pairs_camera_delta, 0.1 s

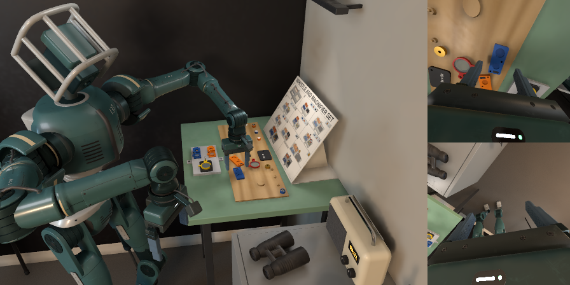R -100 221 861, 4 84 54, -43 50 -75, 110. L 92 90 1447, 3 84 54, -97 16 -19, 68. Base. Camera 904, -4 -84 -54

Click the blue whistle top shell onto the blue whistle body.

R: position x=+0 y=+0 z=+0 | L: position x=+4 y=+8 z=+3 rotation rx=+0.2 ry=+2.8 rz=+1.2 | base forward=+0 left=+0 turn_left=+0.0
